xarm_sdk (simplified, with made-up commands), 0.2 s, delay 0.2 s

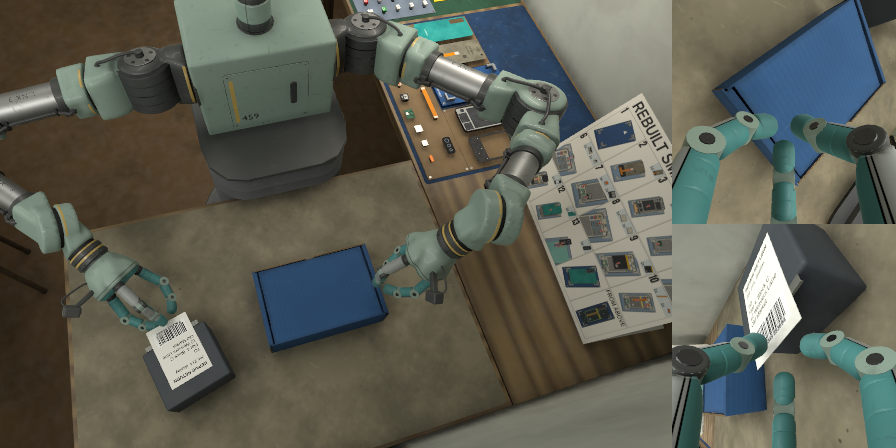R 457 -295 923, 74 53 -42, -42 -12 -90, 30, tips 0 -23 147, 19 12 147, -20 12 146. L 518 115 984, 2 -60 -80, 0 -80 60, 13, tips 0 15 146, 12 -7 147, -13 -8 147. Base. Camera 710 -93 1769, -38 18 -91, 29 96 7
right.set_servo_cartesian([456.9, -294.6, 923.1, -115.0, 7.7, -57.7])
right.set_gripper_position(177)
right.move_thumb(0.0, -23.0, 147.0)
right.move_index(19.4, 11.6, 146.6)
right.move_middle(-19.7, 11.6, 146.3)
left.set_servo_cartesian([517.7, 115.1, 983.5, 142.9, -1.1, 0.5])
left.set_gripper_position(80)
left.move_thumb(0.0, 14.6, 146.4)
left.move_index(12.5, -7.1, 146.6)
left.move_middle(-12.8, -7.7, 146.9)
base.move(0.0, 0.0, 0.0)

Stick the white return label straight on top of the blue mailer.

right.set_servo_cartesian([470.9, -290.7, 923.5, -115.0, 7.7, -57.8])
right.set_gripper_position(176)
right.move_index(19.6, 11.8, 146.8)
right.move_middle(-19.6, 11.6, 146.4)
left.set_servo_cartesian([517.3, 115.2, 983.9, 142.9, -1.1, 0.5])
left.set_gripper_position(81)
left.move_thumb(0.0, 15.0, 147.1)
left.move_index(12.8, -7.3, 146.8)
left.move_middle(-13.1, -7.9, 147.0)
base.move(0.1, 0.0, 0.0)
